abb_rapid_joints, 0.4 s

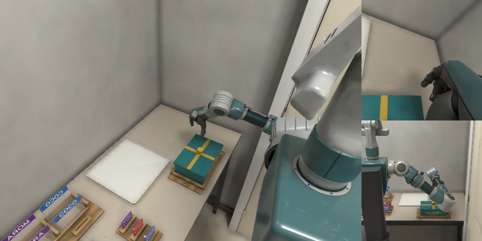R joints -26 50 30 128 31 -83 46, 379 -434 987, 1 -1 -100, 81 -59 1, 42, tips 15 8 124, 15 86 126, 6 44 74, -10 40 66, -22 39 60. Torso joints 787. Base. Camera 170 287 1628, 29 -72 -63, -92 -40 4
MoveAbsJ [-26.5,49.8,30.0,128.0,31.3,-82.9,46.1], vmax, fine, tool0;
g_MoveTo 42.1;
Set_thumb [14.8,7.6,124.4];
Set_index [14.9,85.6,125.8];
Set_middle [6.0,43.7,73.9];
Set_ring [-9.6,40.0,66.1];
Set_little [-21.7,38.8,59.5];
Set_torso [786.7];
Set_base [0.0,0.0,0.0];

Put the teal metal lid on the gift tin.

Stop;
